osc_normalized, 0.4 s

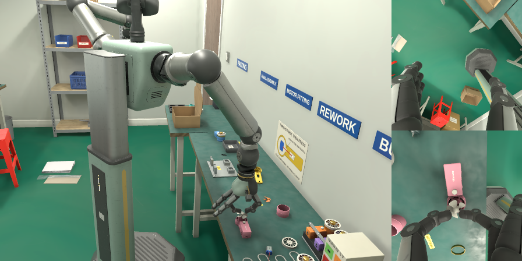R 62 -619 48, 0 -1 -100, -76 65 0, 11, tips 0 -18 129, 23 103 129, 0 11 130, -23 103 129. L 313 463 376, 0 0 -100, 0 -100 0, 126, tips 0 76 145, 23 -74 147, 0 -74 147, -23 -74 147. Base. Camera -759 -1164 727, 67 65 -35, 71 -71 4

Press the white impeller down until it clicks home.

[0.003, -0.003, -0.010, 0.000, 0.000, 0.000, 1.00, 0.000, 0.032, 0.003, 0.000, 0.000, 0.000, 0.000, -0.027, 0.000, 0.000, 0.000, 0.000, 0.000, 0.000, 0.000, 0.000, 0.000, 0.000, -1.00, 0.000, 0.000, 0.000, 0.000, 0.000, 0.000, 0.000, 0.000, 0.000, 0.000, 0.000, 0.000, 0.000, 0.000, 0.000]
